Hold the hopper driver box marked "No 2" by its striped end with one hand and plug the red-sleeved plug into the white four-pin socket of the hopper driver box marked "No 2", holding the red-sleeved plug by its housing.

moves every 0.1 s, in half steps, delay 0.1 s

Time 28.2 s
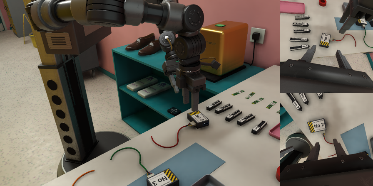C528 R536609425503600501535500406044e478521411 L537609456524570433406500466066e532538559

R499488496 L497488507
hold
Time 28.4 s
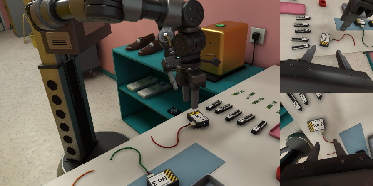C528 R536607424503600501535500406044e477518410 L537607457524570433406500466066e533535561

L500498500
hold
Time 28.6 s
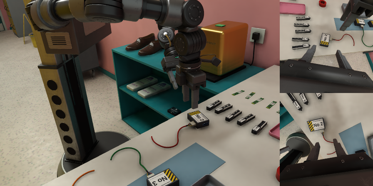C528 R536607424503600501535500406044e477518410 L537607457524570433406500466066e533535561

hold
hold
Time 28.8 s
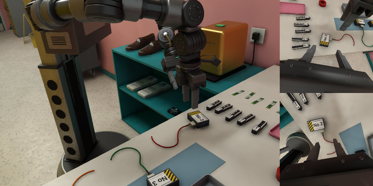C528 R536607424503600501535500406044e477517410 L537607457524570433406500466066e533535561

hold
hold
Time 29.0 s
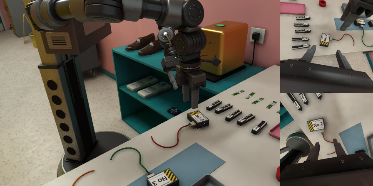C528 R536607424503600501535500406044e477518411 L537607457524570433406500466066e533535561

hold
hold
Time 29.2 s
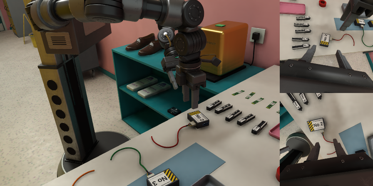C528 R536607424503600501535500406044e477518411 L537607457524570433406500466066e533535561

done
